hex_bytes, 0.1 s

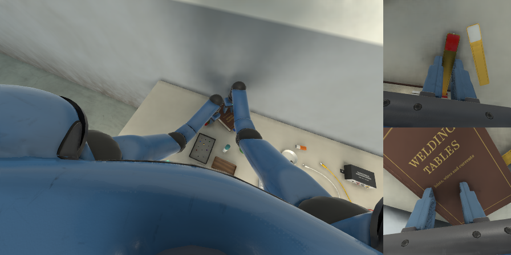R 259 769 498, 0 100 0, -99 0 -14, 40. L 131 793 427, -2 100 -1, -62 0 78, 17. Base. Camera 816, 0 90 43, 100 0 0

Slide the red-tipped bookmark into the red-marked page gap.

80080080080080080093E7C48037FE800800800D7A800800800
